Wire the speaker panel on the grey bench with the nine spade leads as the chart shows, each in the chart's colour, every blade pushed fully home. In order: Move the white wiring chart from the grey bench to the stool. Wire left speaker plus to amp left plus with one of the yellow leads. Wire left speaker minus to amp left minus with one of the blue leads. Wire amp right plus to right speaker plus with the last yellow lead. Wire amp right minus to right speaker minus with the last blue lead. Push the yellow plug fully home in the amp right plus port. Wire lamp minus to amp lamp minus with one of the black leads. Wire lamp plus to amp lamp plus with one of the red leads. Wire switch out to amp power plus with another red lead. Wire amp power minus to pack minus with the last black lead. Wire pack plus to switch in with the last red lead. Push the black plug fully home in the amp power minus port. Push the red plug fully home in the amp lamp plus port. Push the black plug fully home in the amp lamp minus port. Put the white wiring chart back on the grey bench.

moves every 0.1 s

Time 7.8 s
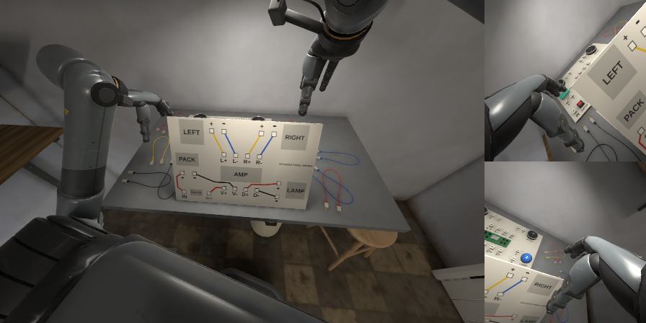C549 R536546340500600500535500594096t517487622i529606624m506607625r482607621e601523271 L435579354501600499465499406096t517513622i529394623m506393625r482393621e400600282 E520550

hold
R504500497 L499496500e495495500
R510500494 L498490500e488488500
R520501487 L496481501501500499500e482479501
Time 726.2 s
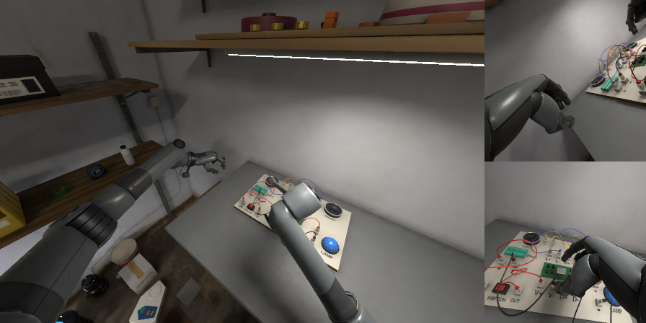C535 R542621350475593528577501564027t517519624i527581625m506544575r487541567e569625253 L473622404544587523423549458022t517472623i525434625m506434624r487460566e414580300 E500536

R498527501500506500500t500506500i499488500
R497525501500512500500t501499499i500497499
R496519501500515500500t501510497i499488497m500500498r500500498
R495515501500516500500t500499500i500498500m500500499r500499500e492500506
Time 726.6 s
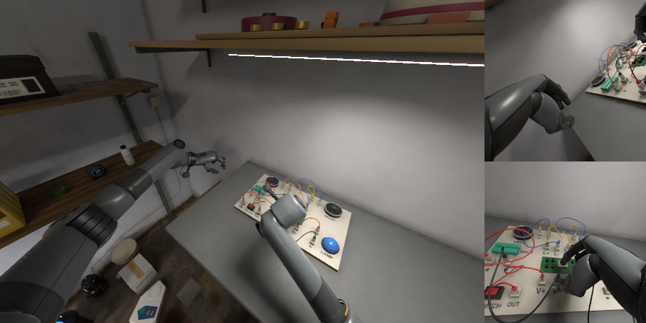C535 R541633351481593531587501550011t517527622i525566624m506544574r487541566e566626250 L473622404544587523424549458022t517472623i525434625m506434624r487460566e414580300 E500536

R497510501500513500500t500508498i499490498m500500499r500500499e500498509
R499506501500508500500t499497501i500503501m500500501r500500501e502498508
R500503500500504500500t500505499i499496499m500501500r500500499e501499504
Rt501512497i499488497m500500497r500500497
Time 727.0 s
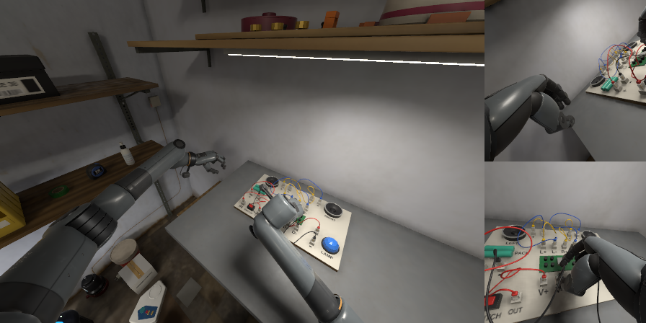C535 R540635351484593534592501540008t517530622i525564623m506544574r487540566e566626253 L473622404543587523423549458022t517472623i525434625m506434624r487460566e414580300 E500536

Rt500501500i500499500m500500501r500499500
Rt500493502i501507502r500500502
Rm500500502r500500502
hold
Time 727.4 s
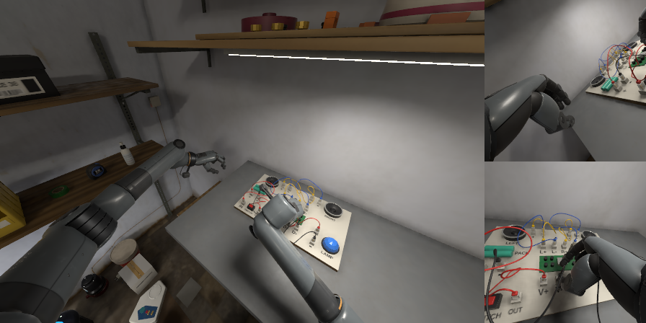C535 R540635351484593533592501540012t517527623i525567625m506544575r487540567e566626253 L473622404544587523424549458022t517472623i525434625m506434624r487460566e414580300 E500536

hold
R500504500
R500508500
R500510499
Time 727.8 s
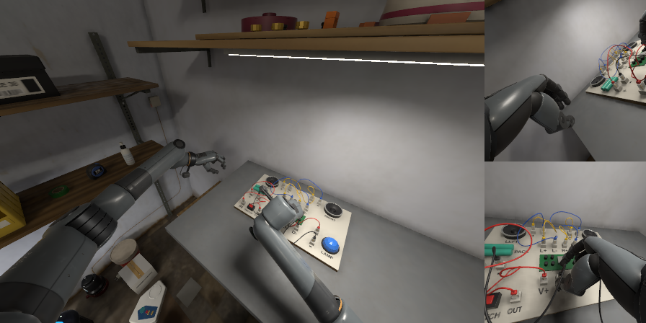C535 R540637351484593533592501540014t517525624i525567625m506544575r487540567e566626253 L473622404544587523424549458022t517472623i525434625m506434624r487460566e414580300 E500536

R500509499
R500506499
R500503499
hold
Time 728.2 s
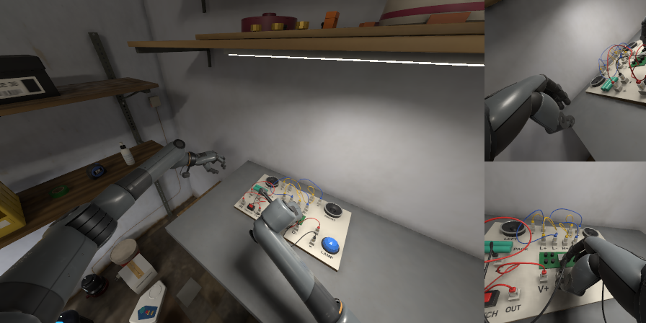C535 R540640351484593533592501540014t517525624i525567625m506544575r487540567e566626251 L473622404544587523424549458022t517472623i525434625m506434624r487460566e414580300 E500536

R500501500
hold
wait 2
R500500500500499500500t500503500i500498500
Rt500506500i500496500
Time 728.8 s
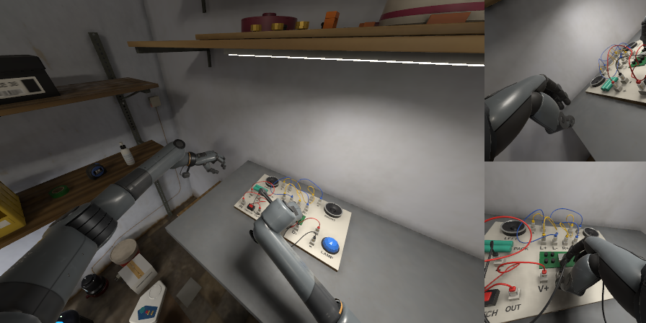C535 R540640351484593533591501541012t517527624i525566625m506544575r487540566e566626251 L473622404544587523424549458022t517472623i525434625m506434624r487460566e414580300 E500536

Ri500496500
Rt500505500i500495500
Rt500504500i500495500
Rt500504500i500495500
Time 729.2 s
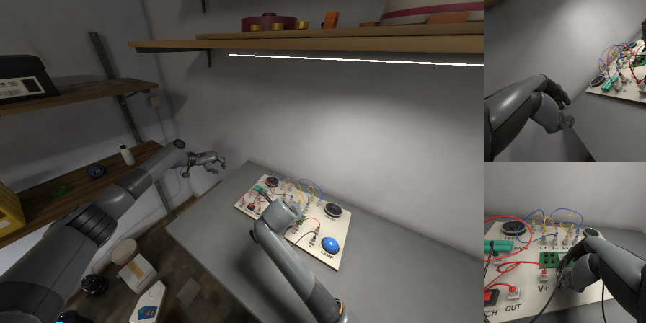C535 R540640351484593533591501541003t517533624i525560625m506544575r487540566e567626251 L473622404544587523424549458022t517472623i525434625m506434624r487460566e414580300 E500536

Rt500504500i500495500
Rt500504500i500495500
Rt500504500i500495500
Rt500505500i500500499
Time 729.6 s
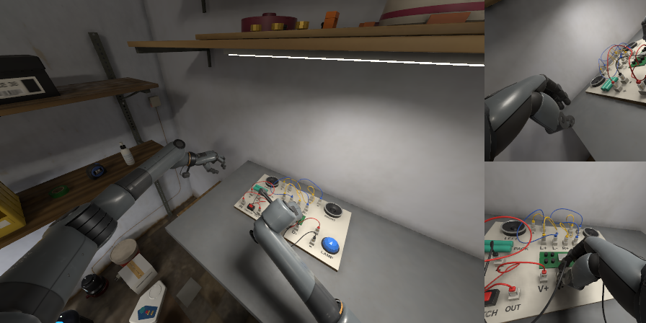C535 R540640351484593533591501541000t517536624i524556626m506544575r487540566e567626251 L473622404544587523424549458022t517472623i525434625m506434624r487460566e414580300 E500536

Rt500505499i499494498
Rt501512496i499487495m500500497r500500498
Rt502516494i499481493r500500497
Rt502513495i499485494m500500497r500500497
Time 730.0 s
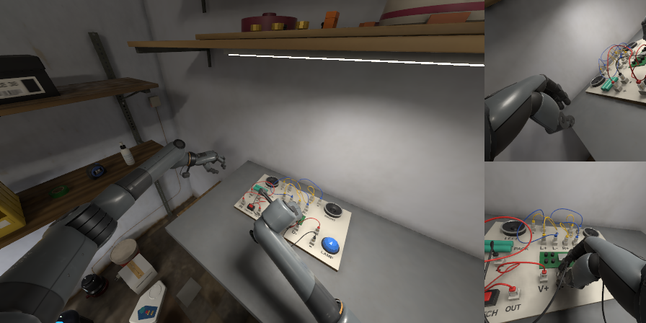C535 R540640351484593533591501541000t516539624i524555625m506544572r487540565e567626251 L473622404544587523424549458022t517472623i525434625m506434624r487460566e414580300 E500536

Rm500500497r500500497
Rm500500497r500500497
R500501500m500500497r500500497
R501502500501500502500
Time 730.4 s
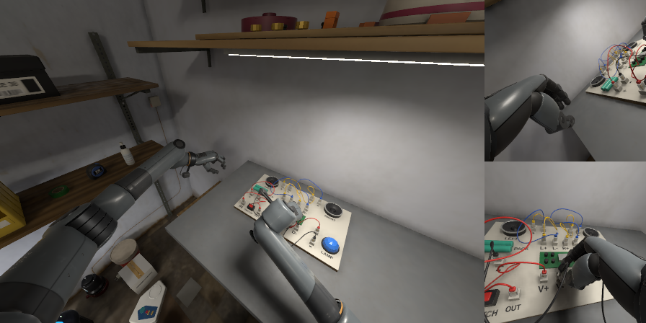C535 R540640351484593534591501541000t515538623i524554625m506544569r487540561e567626251 L473622404544587523424549458022t517472623i525434625m506434624r487460566e414580300 E500536

R501504499501500503500t503515495i499485494m500500497r500500497
R501506499t504516494i499483493m500500497
R500507500t504518493i499481492m500500497r500501498
R500509500m500500497
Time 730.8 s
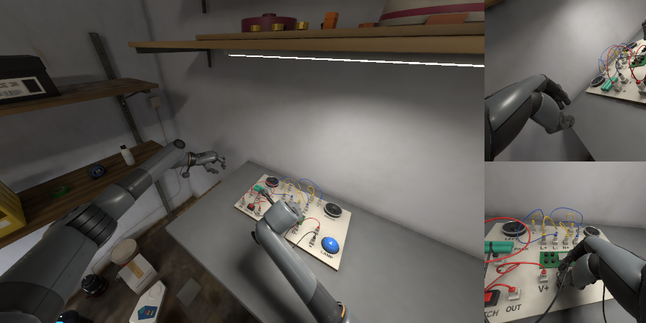C535 R540640351482592535591503541000t515539623i524554625m506544565r487541558e567626250 L473622405544587523424549458022t517472623i525434625m506434624r487460566e414580301 E500536

R500510500m500501498r500501499
R500512500r500501499
R500514500
R500500500499500500500
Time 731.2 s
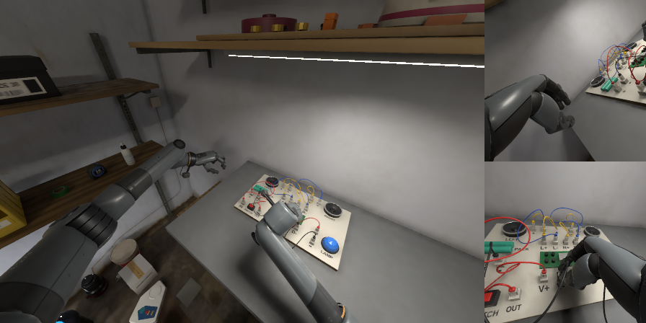C535 R540641352482591536591502541000t515539623i524554625m506545564r487542557e567627250 L473621405544587523424549459022t517472623i525434625m506434624r487460566e414580301 E500536

hold
hold
hold
hold
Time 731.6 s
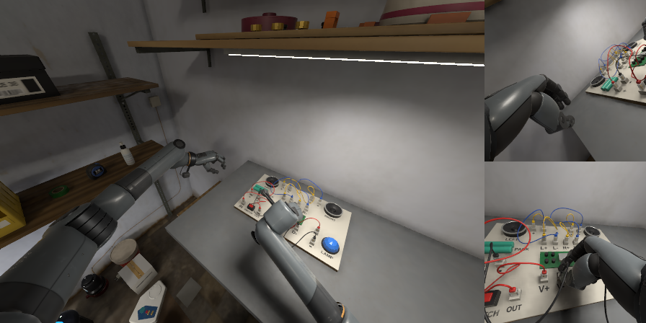C535 R540640351482592535591503541000t514539623i524554625m506545564r487542557e567626250 L473622404544587523424549458022t517472623i525434625m506434624r487460566e414580300 E500536

R500502500
hold
hold
hold
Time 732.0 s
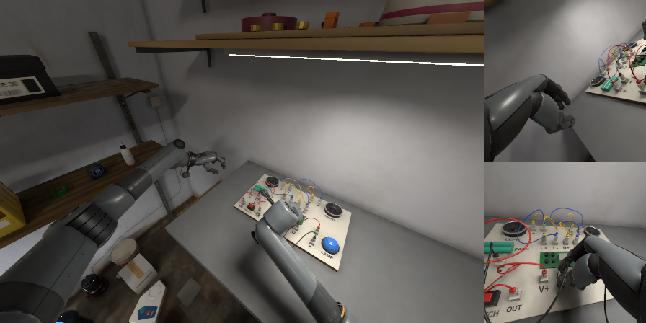C535 R540640351482592535591503541000t514539623i524554625m506545564r487542557e567626250 L473622404544587523424549458022t517472623i525434625m506434624r487460566e414580300 E500536

hold
Rt505516494i499483492r500501500
Rt504507498i499493496m500499504r500500503
Rt503494500i500506499m500498507r500498508
Rt503487501i501512500m500500506r500499507
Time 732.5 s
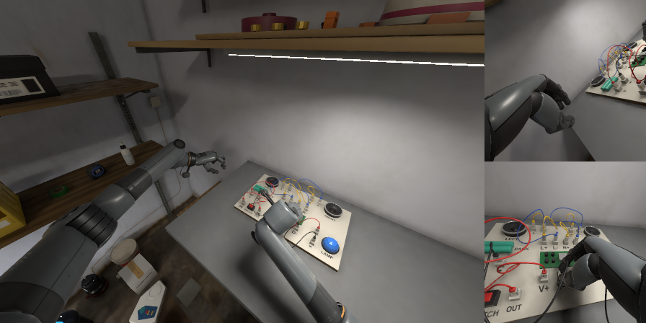C535 R540640351482592535591503541000t515538623i524556624m506544567r487541560e567626250 L473622404544587523424549458022t517472623i525434625m506434624r487460566e414580300 E500536

Rt502487501i501512501m500500507r500500506
Rm500501508r500500504
Rt500497500i500502500m500500507r500499503
Rm500501505r500499501
